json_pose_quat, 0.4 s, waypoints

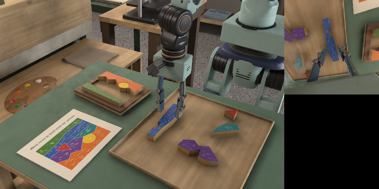R 533 -64 60, -1 0 -100, 11 -99 0, 49. Base. Camera 1167 304 601, -66 -50 -56, -60 80 0
{"arm": {"position": [0.533, -0.064, 0.060], "rotation": [0.001, -0.998, -0.056, 0.003], "gripper": 0.049}, "base": [0.000, 0.000, 0.000]}

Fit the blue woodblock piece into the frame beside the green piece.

{"arm": {"position": [0.533, -0.065, 0.045], "rotation": [0.001, -0.999, -0.055, 0.003]}}
